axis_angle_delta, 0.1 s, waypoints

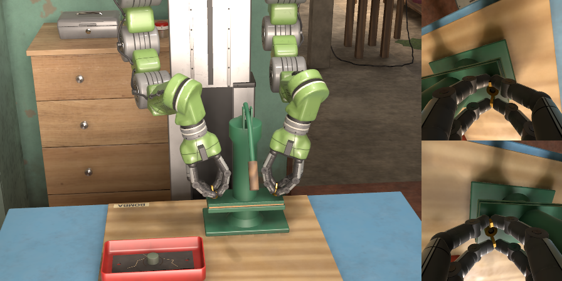R 479 -24 107, 1 26 -96, -16 95 26, 0, tips 18 -9 147, 18 6 146, -18 10 146, -18 -4 145. L 475 129 108, -1 -25 -97, 30 92 -24, 0, tips 18 5 145, 18 -9 146, -18 -6 147, -18 8 147. Base. Camera 1903 -97 864, -91 4 -40, 5 100 -1

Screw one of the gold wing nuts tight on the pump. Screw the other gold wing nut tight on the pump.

right position: 0.0 0.2 0.1; rotation: 0.27 0.71 0.65 0.6; thumb: 0.0 1.7 -0.8; index: 0.0 -2.5 -1.5; middle: 0.0 -1.8 -0.8; ring: 0.0 1.5 -0.7
left position: 0.0 0.0 0.1; rotation: -0.01 -0.33 -0.94 5.3; thumb: 0.0 -1.1 -0.5; index: 0.0 2.3 -1.2; middle: 0.0 2.3 -1.3; ring: 0.0 -2.4 -1.4
base: 0.1 0.0 0.0
